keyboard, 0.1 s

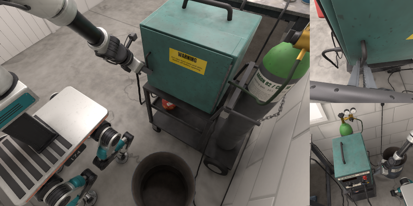R -69 589 586, 42 83 37, 65 1 -76, 10. Camera 1327, -5 83 56, 100 6 0

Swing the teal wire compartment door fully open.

> a7 s14 q1 x10
